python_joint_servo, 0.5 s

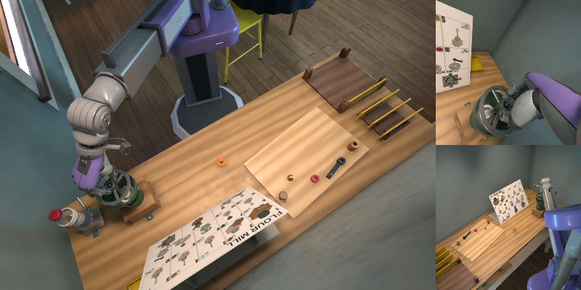R joints 26 103 201 -12 -68 19, 739 -358 250, 0 0 -100, 72 -70 0, 17, tips 15 31 122, 24 64 123, 7 62 122, -8 29 64, -16 31 56. Torso joints 642. Base. Camera 980 -52 843, -42 4 -91, 25 97 -8
arm.servo_j([0.453, 1.791, 0.201, -0.206, -1.178, 0.336])
arm.gripper.move(0.017)
arm.move_thumb(0.015, 0.031, 0.122)
arm.move_index(0.024, 0.064, 0.123)
arm.move_middle(0.007, 0.062, 0.122)
arm.move_ring(-0.008, 0.029, 0.064)
arm.move_little(-0.016, 0.031, 0.056)
torso.move(0.642)
base.move(0.000, 0.000, 0.000)

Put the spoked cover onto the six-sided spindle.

arm.servo_j([0.453, 1.772, 0.199, -0.207, -1.160, 0.340])
arm.gripper.move(0.003)
arm.move_thumb(0.017, 0.047, 0.116)
arm.move_index(0.023, 0.055, 0.121)
arm.move_middle(0.006, 0.053, 0.119)
arm.move_ring(-0.008, 0.029, 0.063)
arm.move_little(-0.016, 0.031, 0.058)
